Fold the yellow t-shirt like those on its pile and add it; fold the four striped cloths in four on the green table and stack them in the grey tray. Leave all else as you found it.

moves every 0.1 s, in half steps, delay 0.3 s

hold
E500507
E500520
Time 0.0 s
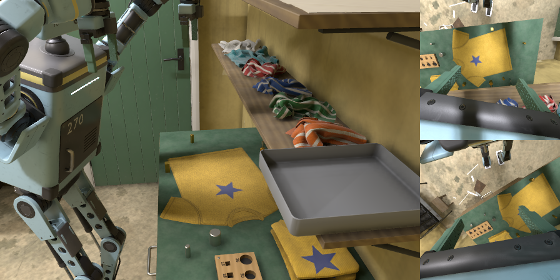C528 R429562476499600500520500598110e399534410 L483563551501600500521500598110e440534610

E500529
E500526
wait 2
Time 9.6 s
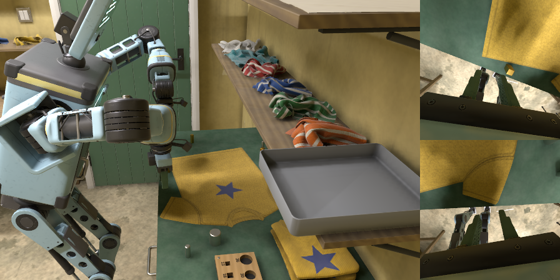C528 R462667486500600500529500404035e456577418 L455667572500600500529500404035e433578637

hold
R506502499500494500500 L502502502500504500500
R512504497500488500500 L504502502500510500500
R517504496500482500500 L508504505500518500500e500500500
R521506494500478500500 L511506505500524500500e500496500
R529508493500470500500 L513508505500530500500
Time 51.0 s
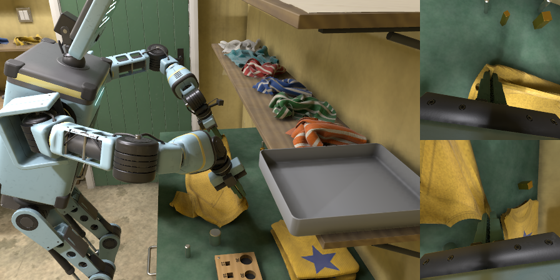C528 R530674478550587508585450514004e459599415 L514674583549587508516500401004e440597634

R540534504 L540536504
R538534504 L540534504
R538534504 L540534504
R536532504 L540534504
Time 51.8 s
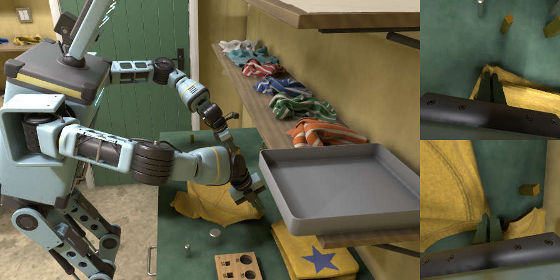C528 R546690480549587508586450514004e466610428 L531690584549587508516500401004e448609623

L506508501
hold
hold
hold
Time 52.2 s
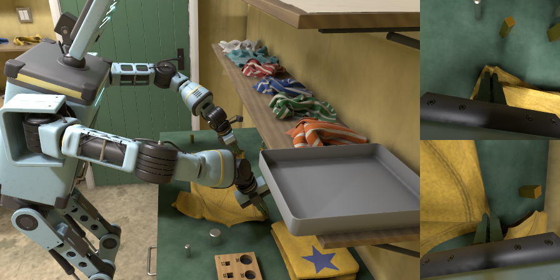C528 R550693480549587508585450514004e467613433 L535694585550586508516500401004e450612618

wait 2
R502500500500500500519 L502500502500500500530
hold
R500500500 L500500500
hold
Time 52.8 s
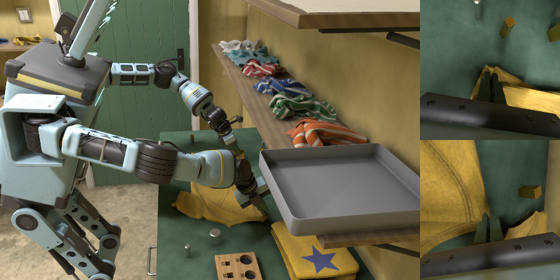C528 R550693480549587508585450514004e467613433 L535694585550586508516500401004e450612618

hold
hold
hold
hold
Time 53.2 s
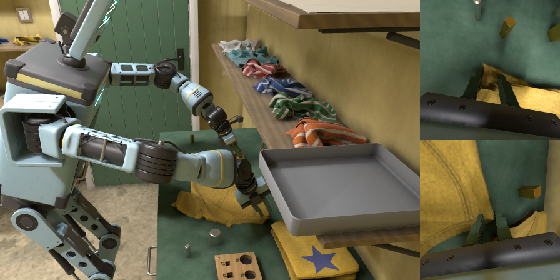C528 R550693480549587508585450514023e467613433 L535694585550586508516500401034e450612618

R498490500 L498490500
R494478499 L494478501
R490464499500502500500 L490464503
R482456500500504504503 L482458502500500504500
R466452500505514511500 L465450504497500510500
R450454499508522517503 L447452504496500518500
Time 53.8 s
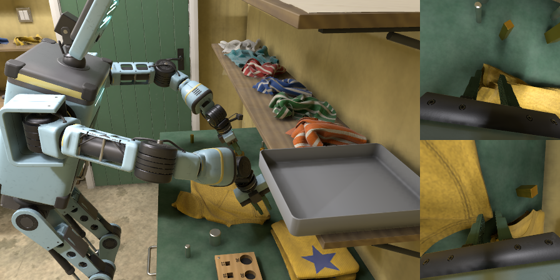C528 R549690480550587508585450513023e467611432 L534690585550586508516500401034e449611619

R436460499508526521500 L437456507496500520500
R429466502508528523500 L433464507496500520500
R431478503508530521500 L437476505498500520500e481472526
R435490503508532519500 L446490500498502520500e488480515
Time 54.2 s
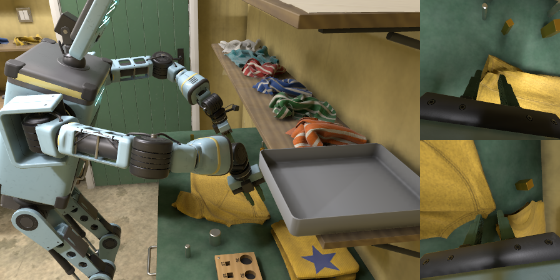C528 R541680480542590506590457501029e465605427 L526680586542590507516500401034e446604626

R437498503508534515500 L454498499498502516500
R441500502505534511503e493488487 L458500499499500512500
R443500504505536509500e495488491 L458498497499500508500
R443502504505536509500 L460500498499502508500
